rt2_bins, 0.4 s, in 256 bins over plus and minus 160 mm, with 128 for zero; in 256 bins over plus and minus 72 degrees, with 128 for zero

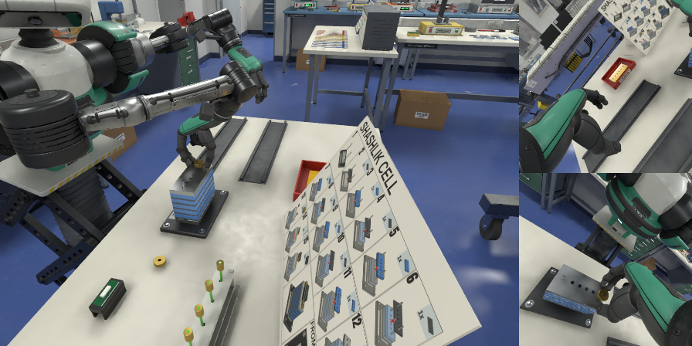R 417 21 120, 0 1 -100, -100 -1 0, 29, tips 15 25 124, 23 68 125, 6 69 126, -10 40 66, -21 39 60. L 415 321 183, 0 0 -100, -98 21 0, 77, tips 15 -1 124, 24 -93 125, 7 -93 126, -10 -40 66, -22 -39 59. Base. Camera 777 -516 496, -30 78 -54, 93 36 0

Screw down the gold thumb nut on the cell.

0 128 128 128 128 127 125 202 128 131 129 128 123 128 128 124 128 128 128 128 128 128 128 128 128 128 128 128 128 51 128 128 128 128 128 128 128 128 128 128 128 128 128 128 128 128 128 128
